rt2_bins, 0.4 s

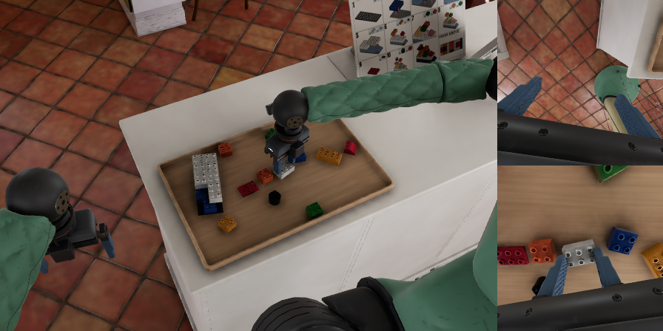R 654 66 39, 0 0 -100, 44 -90 0, 40. L 406 559 230, 0 0 -100, 0 -100 0, 110. Base. Camera -48 359 1033, 58 -16 -80, -26 -97 1

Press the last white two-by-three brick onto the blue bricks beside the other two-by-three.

0 128 128 140 128 128 128 185 128 128 128 128 128 128 0 128 128 128
